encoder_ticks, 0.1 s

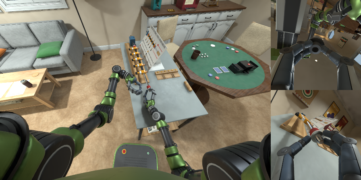R joints -15 -15 102 49 -21 -5, 579 -82 859, 98 6 20, -10 -73 68, 28, tips 0 -21 145, 12 25 147, -12 24 147. L joints -4 31 67 82 -108 -163, 492 13 980, -86 -51 0, 49 -83 -27, 21, tips 0 20 145, 12 -16 146, -12 -20 146. Torso joints 548. Base. Camera 105 5 1543, 57 4 -82, 6 -100 0
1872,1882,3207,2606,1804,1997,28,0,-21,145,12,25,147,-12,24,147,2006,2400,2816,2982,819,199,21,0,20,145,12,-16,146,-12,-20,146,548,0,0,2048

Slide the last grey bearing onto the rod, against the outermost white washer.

1872,1882,3207,2606,1804,1997,35,0,-26,145,12,27,147,-12,25,147,2006,2400,2816,2982,819,199,6,0,12,142,12,-11,144,-12,-13,144,548,0,0,2048
